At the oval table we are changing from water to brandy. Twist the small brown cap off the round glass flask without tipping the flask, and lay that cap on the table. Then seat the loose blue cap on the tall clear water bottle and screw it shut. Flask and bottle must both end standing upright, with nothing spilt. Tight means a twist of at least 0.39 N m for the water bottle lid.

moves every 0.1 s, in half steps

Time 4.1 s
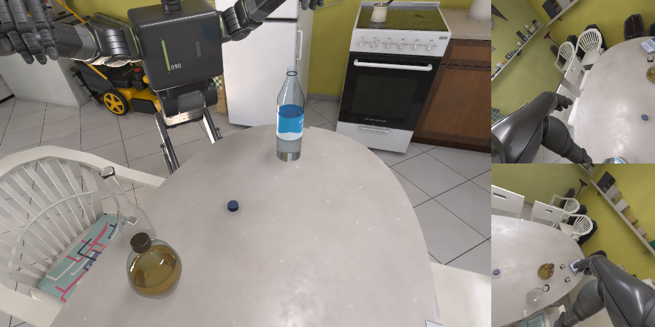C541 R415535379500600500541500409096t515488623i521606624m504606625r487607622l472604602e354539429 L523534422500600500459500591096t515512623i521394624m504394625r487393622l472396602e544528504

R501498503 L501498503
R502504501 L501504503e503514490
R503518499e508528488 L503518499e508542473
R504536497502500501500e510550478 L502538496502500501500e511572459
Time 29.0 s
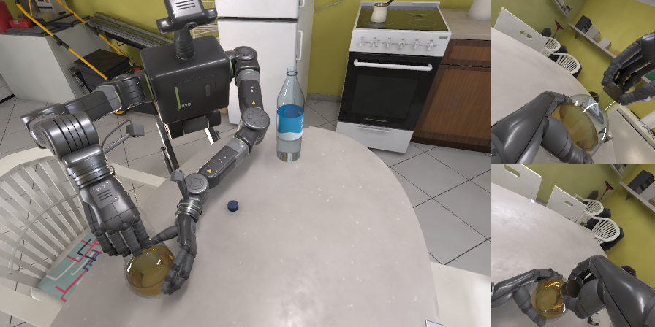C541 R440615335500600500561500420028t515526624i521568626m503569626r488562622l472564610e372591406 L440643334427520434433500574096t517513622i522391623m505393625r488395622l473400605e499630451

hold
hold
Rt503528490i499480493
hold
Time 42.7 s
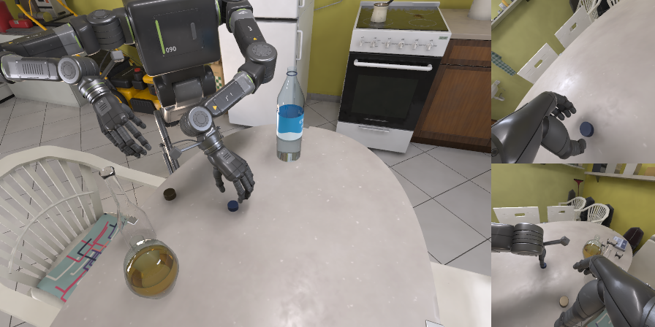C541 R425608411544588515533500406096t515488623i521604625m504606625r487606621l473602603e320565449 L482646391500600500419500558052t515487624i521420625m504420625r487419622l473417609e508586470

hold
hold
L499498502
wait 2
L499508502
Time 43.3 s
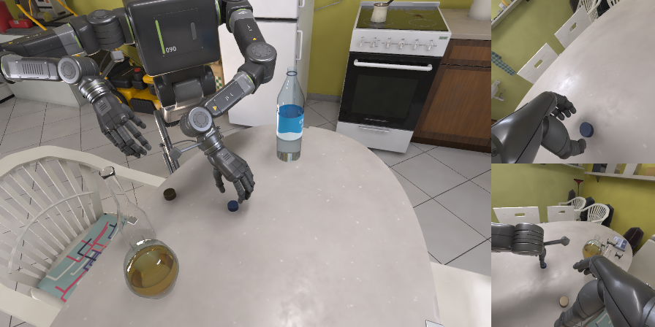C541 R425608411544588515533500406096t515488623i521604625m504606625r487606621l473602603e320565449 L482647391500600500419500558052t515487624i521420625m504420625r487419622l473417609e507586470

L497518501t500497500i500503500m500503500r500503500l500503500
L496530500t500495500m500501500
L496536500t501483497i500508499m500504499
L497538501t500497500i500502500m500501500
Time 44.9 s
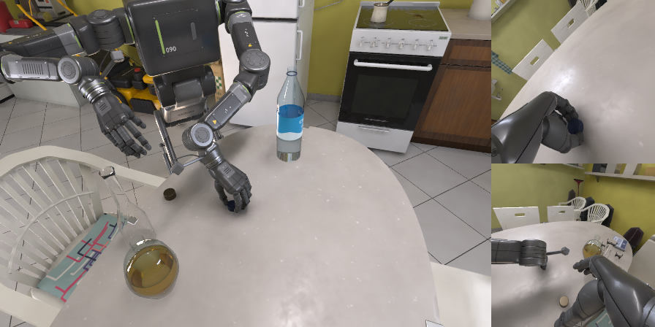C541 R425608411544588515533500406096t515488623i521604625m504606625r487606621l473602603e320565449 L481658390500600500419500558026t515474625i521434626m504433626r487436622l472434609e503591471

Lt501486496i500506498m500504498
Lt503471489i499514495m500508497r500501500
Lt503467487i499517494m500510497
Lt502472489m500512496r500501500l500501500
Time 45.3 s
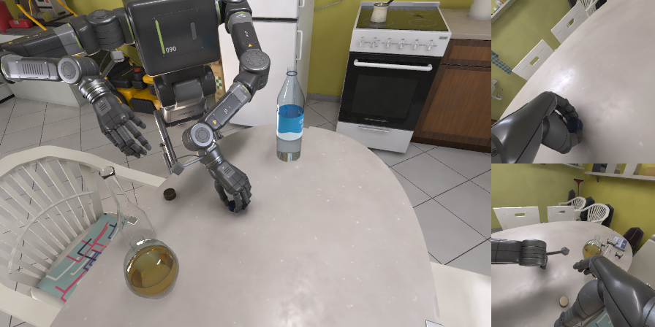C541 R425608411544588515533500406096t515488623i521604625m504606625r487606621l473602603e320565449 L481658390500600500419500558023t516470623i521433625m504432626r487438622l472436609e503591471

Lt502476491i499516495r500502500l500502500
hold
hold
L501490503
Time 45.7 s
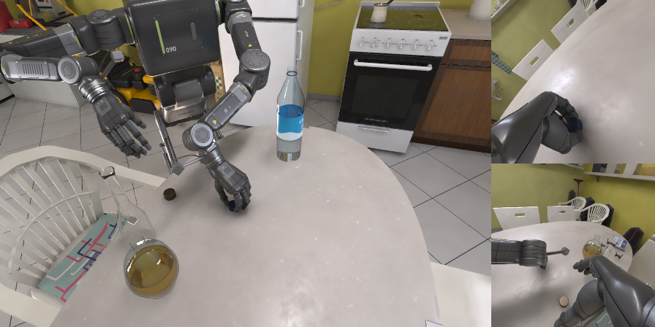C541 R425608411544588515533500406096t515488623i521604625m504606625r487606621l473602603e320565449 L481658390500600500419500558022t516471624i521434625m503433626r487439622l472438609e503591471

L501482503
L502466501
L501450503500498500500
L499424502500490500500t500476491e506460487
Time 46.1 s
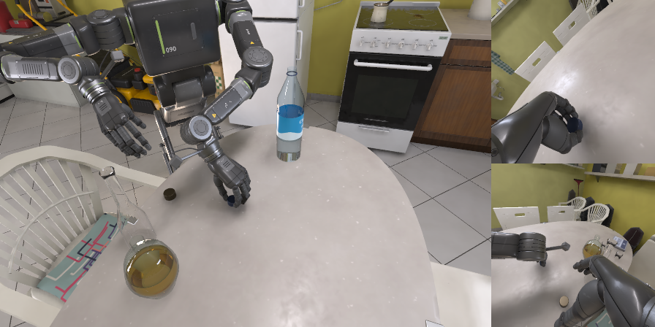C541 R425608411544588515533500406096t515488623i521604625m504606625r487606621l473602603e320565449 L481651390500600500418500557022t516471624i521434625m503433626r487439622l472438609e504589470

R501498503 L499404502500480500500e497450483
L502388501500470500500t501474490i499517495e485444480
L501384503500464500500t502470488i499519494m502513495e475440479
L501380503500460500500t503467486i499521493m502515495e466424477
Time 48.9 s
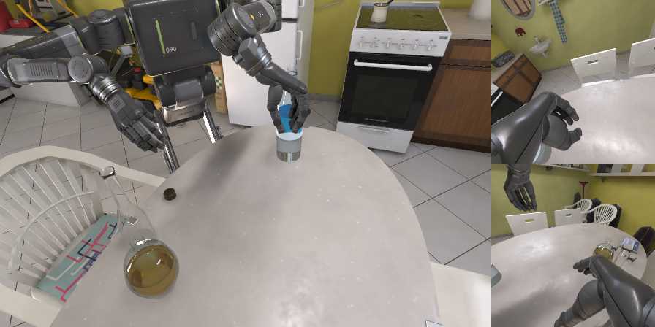C541 R435604413549585520537501407096t515488623i521604625m504606625r487606621l473602603e325567443 L521586381500597474401497490013t515467624i521439625m504439625r487439621l472437609e511550468

R503446493 L617470492480496495500e555488524
R504436491 L617474496480496495500e553492523
R504430491 L619478501483496494500
R507430490 L618480508486496493500
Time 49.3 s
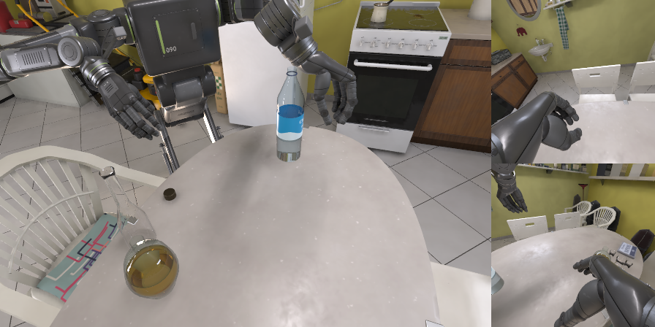C541 R436592411549585520537501407096t515488623i521604625m504606625r487606621l473602603e326564441 L545581380504593463401499488013t515467624i521439625m504439625r487439621l472437609e523548473

R507432490 L617486514486496491500
R505436489 L618490521488496492500
R505446494 L618494527491496491500
R504458495 L615498533492496489500e549504537
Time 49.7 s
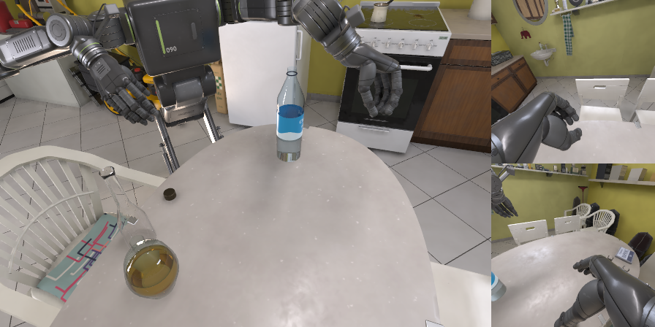C541 R437581409549585520537501407096t515488623i521604625m504606625r487606621l473602603e329561439 L569580383510589457401504485013t515467624i521439625m504439625r487439621l472437609e532550478

R503472499 L614504539494496488500
R501482498 L612508545496496489500
L607514549500496491500
R501496503 L605518554501496489500
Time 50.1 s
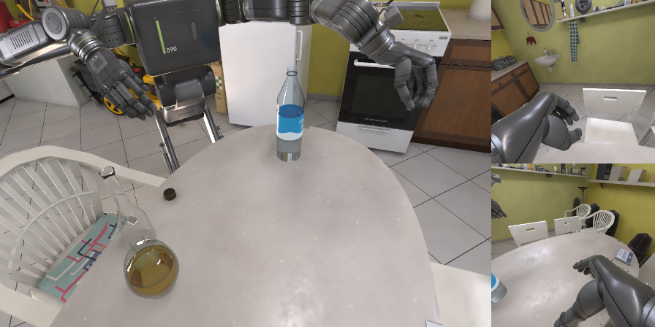C541 R437578408549585520537501407096t515488623i521604625m504606625r487606621l473602603e330560438 L591582392518588456402511482013t515467624i521439625m504439625r487439621l472437609e542552486

L601524557503496490500
L597528562505496489500e536514537
L595532565507496490500e532510535
L591536570510496489500
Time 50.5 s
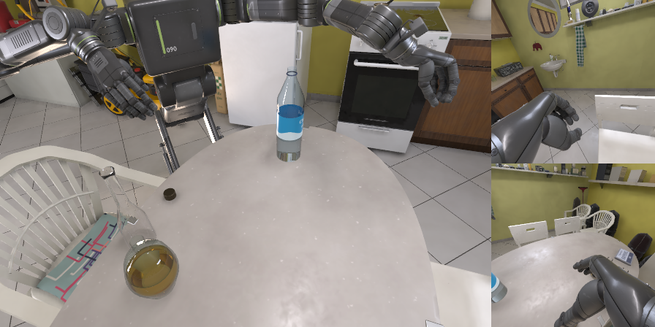C541 R437578408549585520537501407096t515488623i521604625m504606625r487606621l473602603e330560438 L611589404525588460404519480013t515467624i521439625m504439625r487439621l472437609e550554493

L584540571511496490500
L580542574512498488500
L578544577514498489500
L573550579516498490500
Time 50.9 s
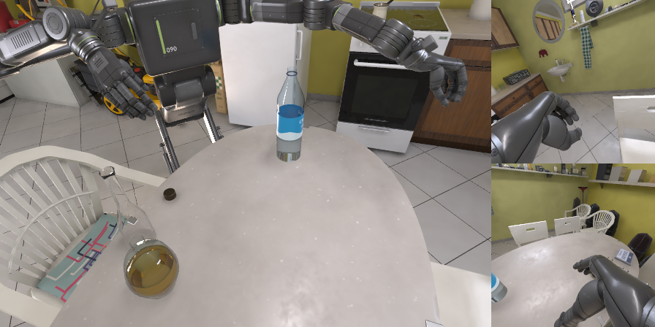C541 R437578408549585520537501407096t515488623i521604625m504606625r487606621l473602603e330560438 L628598419532589469406527481013t515467624i521439625m504439625r487439621l472437609e556559501

L565550578516498490500
L562554583518498491500
L557554585520498492500e519518535
L555558588524498492500e514518531
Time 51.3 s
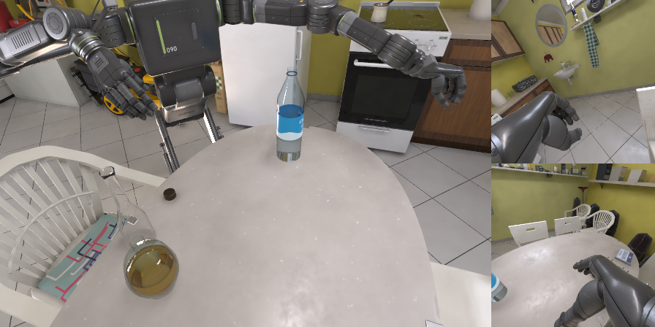C541 R438578408549585520537501407096t515488623i521604625m504606625r487606621l473602603e330560438 L641609436538590481408536484013t515467624i521439625m504439625r487439621l472437609e560564509

L549558588524498492500
L545558588526500492500
L541560591526500492500
L536560592528502493500
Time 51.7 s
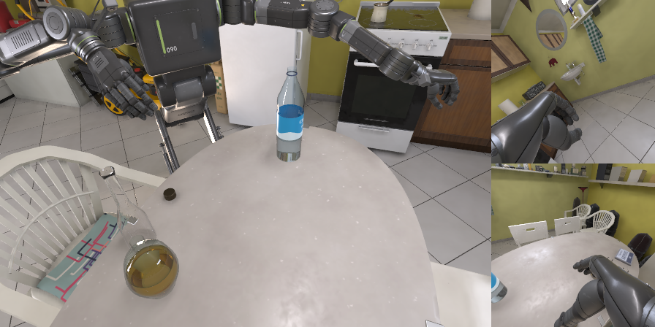C541 R438578408549585520537501407096t515488623i521604625m504606625r487606621l473602603e330560438 L650622454543590497410543491013t515467624i521439625m504439625r487439621l472437609e562569516

L531562592530502492500
L528562595532502493500
L524562593534504494500
L520562594536504495500e501520525
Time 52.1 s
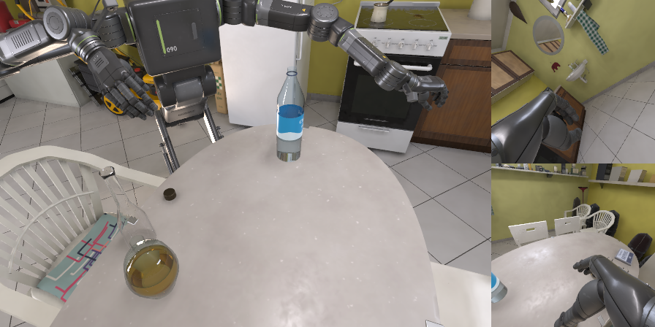C541 R438578408549585520537501407096t515488623i521604625m504606625r487606621l473602603e330560438 L656635473547587516412547504013t515467624i521439625m504439625r487439621l472437609e564574522

L515564598537506496500
L511562594537508496500
L504562593539508497500
L499560586540510499500
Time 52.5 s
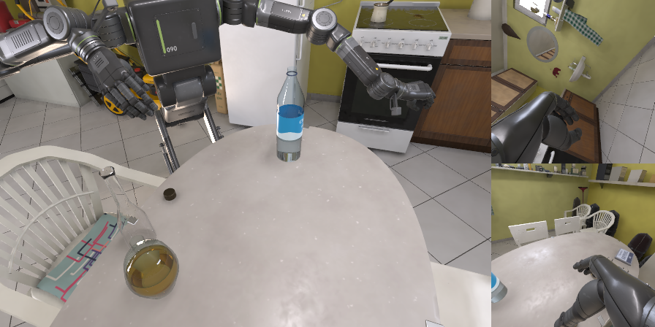C541 R438578408549585520537501407096t515488623i521604625m504606625r487606621l473602603e330560438 L659648493551578536414546521013t515467624i521439625m504439625r487439621l472437609e564579528

L494558582540510499500
L492558576540512499500
L489556570538514500500
L483556563538514500500e495522511
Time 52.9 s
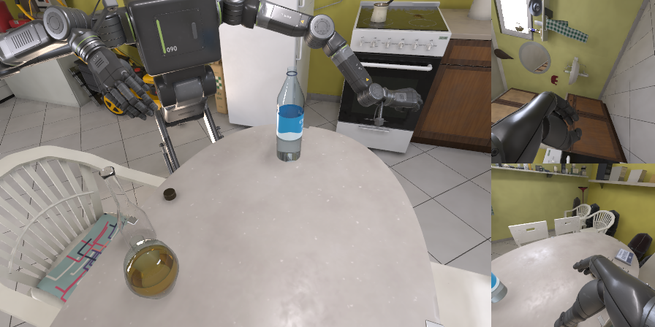C541 R438578408549585520537501407096t515488623i521604625m504606625r487606621l473602603e330560438 L657659508555566551417538540013t515467624i521439625m504439625r487439621l472437609e564585532

L479554559539514503500e495524511
L474558550539516503500e489532513
L472556549536518504500
L466560544536520504500
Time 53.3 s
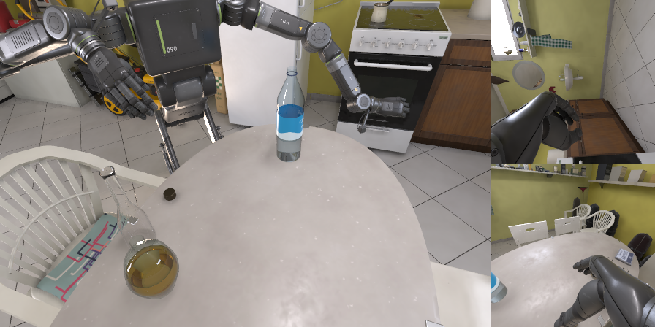C541 R438578408549585520537501407096t515488623i521604625m504606625r487606621l473602603e330560438 L653671519560553560422523558013t515467624i521439625m504439625r487439621l472437609e562590534

L463560540535520506500
L459562536537520506500
L456562537536520508500
L451564532534520507500e482536514
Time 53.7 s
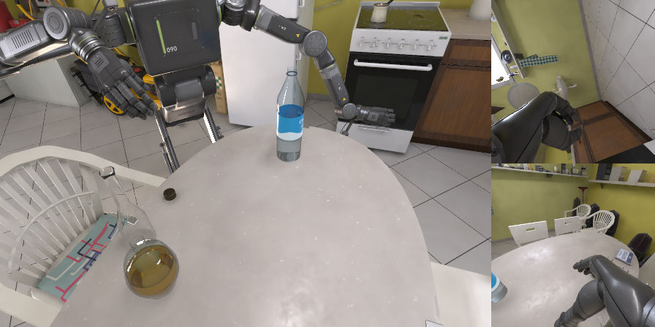C541 R438578408549585520537501407096t515488623i521604625m504606625r487606621l473602603e330560438 L645683527567540563430503572013t515467624i521439625m504439625r487439621l472437609e560597536

L447566532531522508500e482538520
L442568532531524508500e480538519
L439568531531524510500
L435568529532524511500
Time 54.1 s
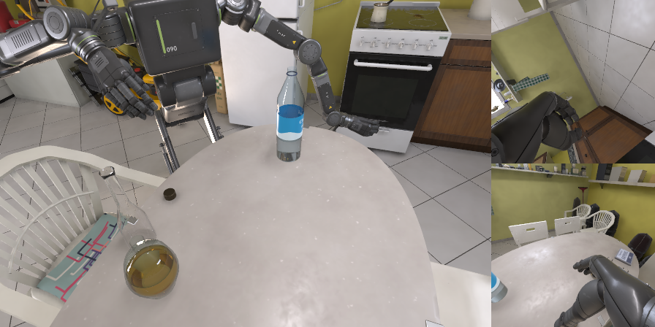C541 R438578408549585520537501407096t515488623i521604625m504606625r487606621l473602603e330560438 L634697533575531559443483581013t515467624i521439625m504439625r487439621l472437609e556604539

L430568531532524511500e477536516
L427568532530526512500
L424568534528526511500
L426562534525524512500
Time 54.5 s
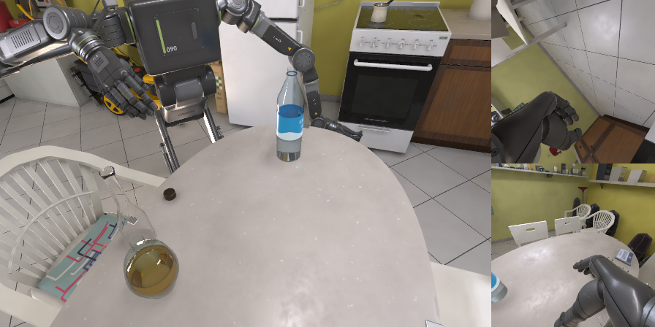C541 R438578408549585520537501407096t515488623i521604625m504606625r487606621l473602603e330560438 L621709538581526552458464583013t515467624i521439625m504439625r487439621l472437609e551611542

L435554529522520510500e478528518
L449538524516516508500
L464526516511510505500
L480512510507506503500
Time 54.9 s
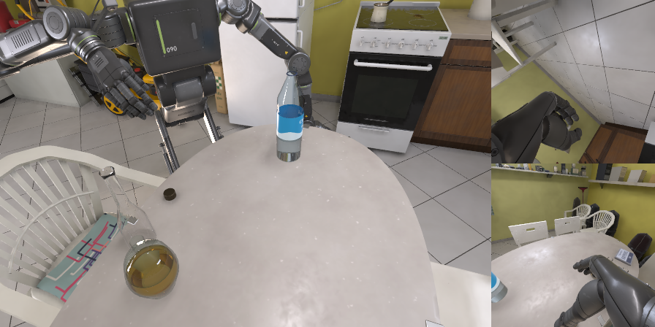C541 R437578409549585520537501407096t515488623i521604625m504606625r487606621l473602603e330560438 L610718543586524545471451582013t515467624i521439625m504439625r487439621l472437609e548616545

hold
L499500502
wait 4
R498500499 L498498499
R497500496 L497500496
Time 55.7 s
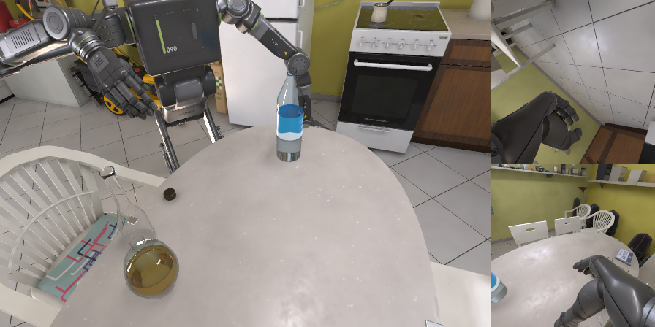C541 R437578408549585520537501407096t515488623i521604625m504606625r487606621l473602603e330560438 L610719543586524545472450582013t515467624i521439625m504439625r487439621l472437609e547616545

hold
hold
hold
R498502499 L499500502
R498512499e502518496 L499510502e499512515
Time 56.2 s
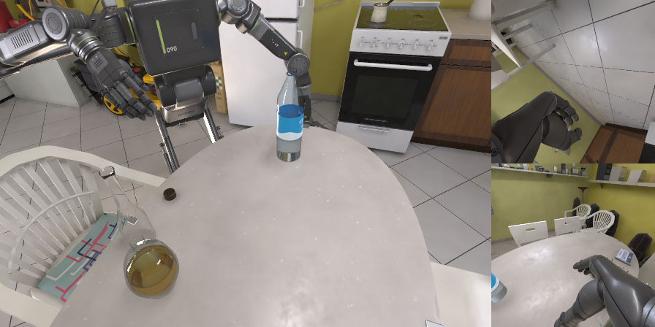C541 R437578408549585520537501407096t515488623i521604625m504606625r487606621l473602603e330560438 L609719543586524545472450582013t515467624i521439625m504439625r487439621l472437609e547617545

R501526498502500501500e506542492 L499524502e500526527
R501542498e509562486 L498540504e503542530
R501552498e506572487 L499550502502500501500e501552525
R501564498e503578488 L499560502e491564518
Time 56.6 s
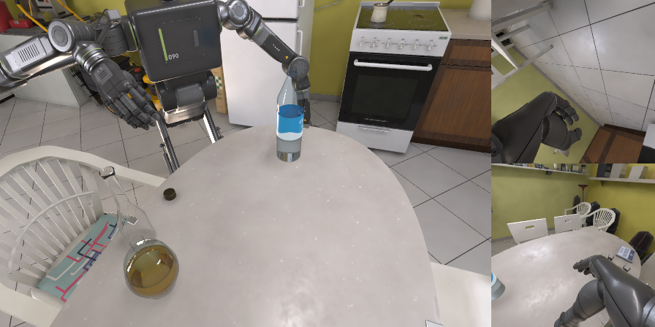C541 R437586408549585521537502407096t515488623i521604625m504606625r487606621l473602603e331571436 L609727544586525545472450582013t515467624i521439625m504439625r487439621l472437609e547624550

R499556497e503570488 L499554502e496558513
R499552497e503566488 L499550502e499552511
R500544500e504560487 L500544500e506546512
R500544500502500501500e504560487 L499542502e507544512
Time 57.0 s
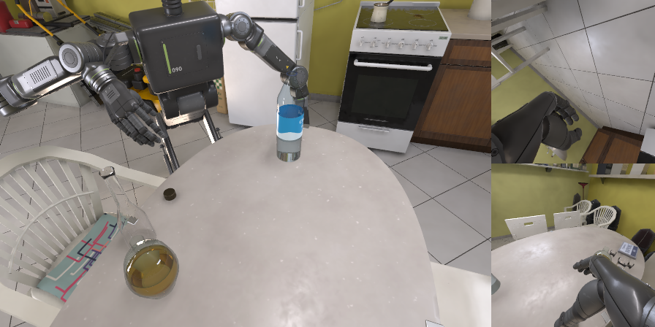C541 R437597407549585521537502407096t515488623i521604625m504606625r487606621l473602603e332585434 L609738544586525545472449581013t515467624i521439625m504439625r487439621l472437609e546636552

R500542500e504558487 L500542500e509542513
R498544499e505562485 L498544499e508546511
R498546499e504564487 L500546500e506548512
R499544502e505566485 L503542499e506546512
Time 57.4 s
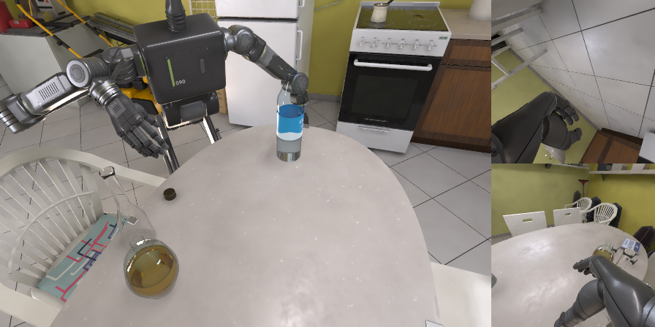C541 R437607407548585521536502407096t515488623i521604625m504606625r487606621l473602603e333597431 L609747544586524545472449581013t515467624i521439625m504439625r487439621l472437609e548645555

R499540502e508562484 L501540498e505544513
R498532504498500499500e509560482 L502532496e507538519
R498520504e512556479 L500522496498500499500e511530523
R498504504e510536485 L503506495e506514520
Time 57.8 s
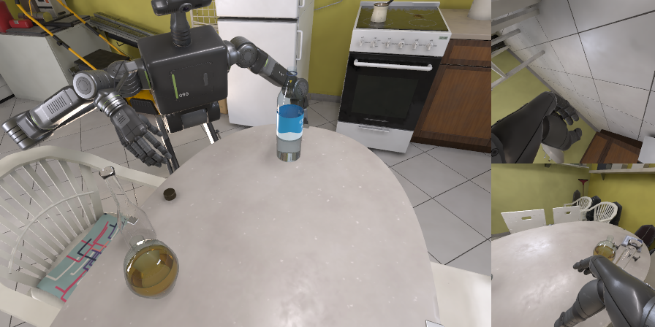C541 R437613408549585520536502407096t515488623i521604625m504606625r487606621l473602603e334609427 L609754543586524545471449581013t515467624i521439625m504439625r487439621l472437609e549653558

R498494504498498499500e505514494 L501498498498502499500
R498494504
hold
hold
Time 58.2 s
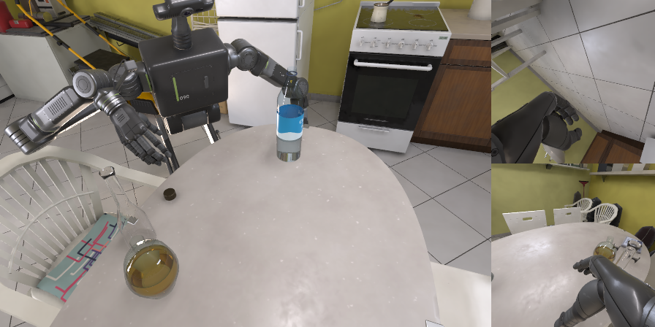C541 R437613408549585520537500407096t515488623i521604625m504606625r487606621l473602603e335611426 L609754543586525544472450582013t515467624i521439625m504439625r487439621l472437609e549653560

L500500500
Lt500502501i500498501m500501500
Lt499511502i499487503m500508494r500505498l501501500
Lt499526502i497471502m501518476r502518484l504512494
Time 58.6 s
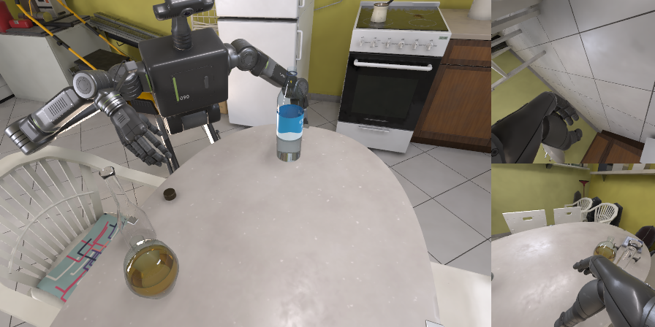C541 R437613408549585520537501407096t515488623i521604625m504606625r487606621l473602603e335611426 L609754543586525544472450582017t515470625i521435627m504441624r487439621l472437609e549653559

Lt500537499i496462498m502515461r503523464l507522478
Lt501535497i496469496m502507461r502517455l506523461
Li497483496m501501477r501504465l503511462
Lm500501490
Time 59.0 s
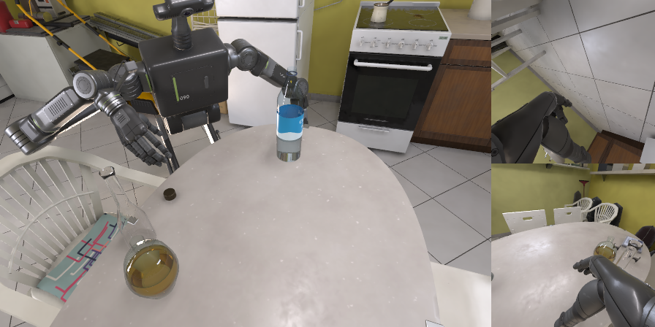C541 R437613408549585520537501407096t515488623i521604625m504606625r487606621l473602603e335611426 L609754543586525544472450582069t515510624i516396624m506456580r490462574l479462572e549653559

Lm500500494r500499495l500499488
Lr500500498
L496500500t500490501i500505501r500499497l500500496
L488502501501502503500t500485501i500511501
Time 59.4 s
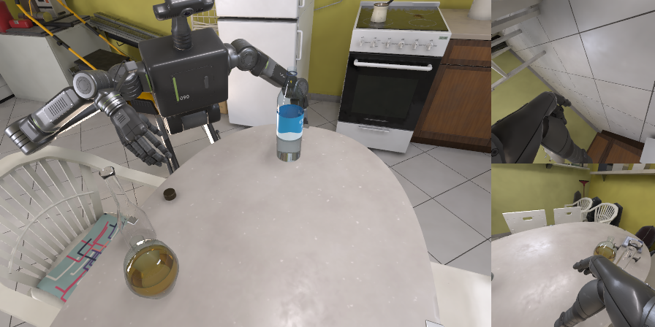C541 R437613408549585520537501407096t515488623i521604625m504606625r487606621l473602603e335611426 L609754543586525544472450582069t515510624i515396624m506456574r490461568l479461560e549653559

L476506500504504506500t500485501i500512501
L463508498506508510500t500488500i500509499
L444514496508512515500t500487500i500510499
L429518495508516520500t500493500i500512500
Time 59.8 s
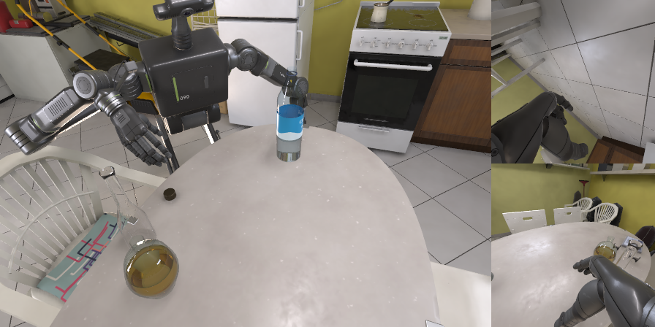C541 R437613408549585520537501407096t515488623i521604625m504606625r487606621l473602603e335611426 L602756542587529541480445581044t515492624i515411625m506456574r490460566l479461559e549652561

L413518492510518525500t500494500i500507500
L403518489511520528500t500501500i500501500
L397516488510520529500t500490499i500510499m500500499r500500499l500500499
L395516488510518531500t499500500i500503500m500501500l500500501
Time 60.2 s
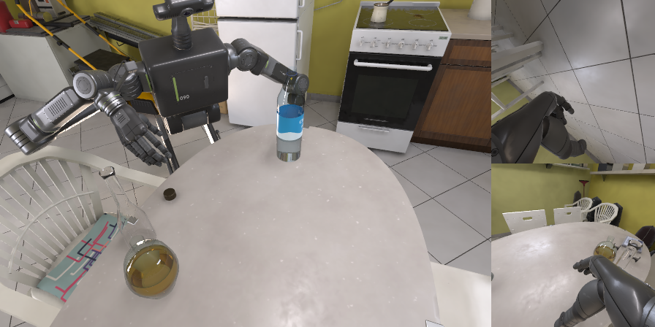C541 R437613408549585520537501407096t515488623i521604625m504606625r487606621l473602603e335611426 L583761540585542532501438578034t515487624i515419625m506456574r490460566l479461559e550649564

L397510488507518532500t500492500i500509500l500499500
L394508489507518532500t500503501i500497501m500500501l500500501
L396502490506518534500t500502500r500500501e512486499
L397500488506518534500e513486495
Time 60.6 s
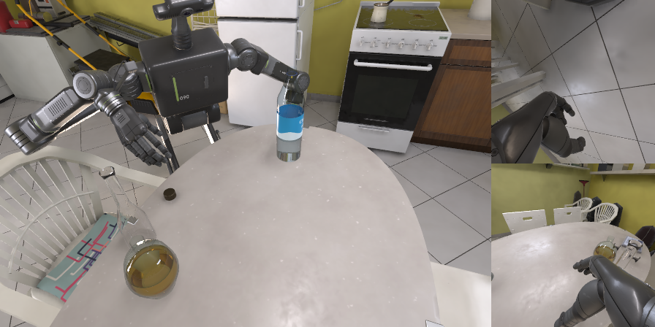C541 R437613408549585520537501407096t515488623i521604625m504606625r487606621l473602603e335611426 L562763537577559524525437573030t515484625i515422626m506457574r490460566l479461560e552647565

L397494488503518535500
L395492488502518537500
L397484488502518537500
L399480489501518536500
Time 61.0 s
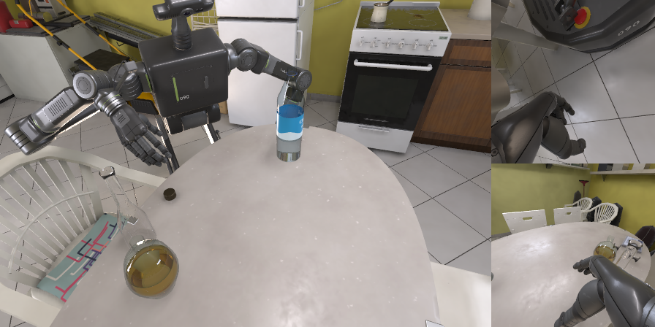C541 R437613408549585520537501407096t515488623i521604625m504606625r487606621l473602603e335611426 L541762534563576517549444567032t515486624i515421626m506456574r490460566l478461560e554644565

L399478489499516535500
L399476489499516535500
L400474487499516535500
L401472488497516534500
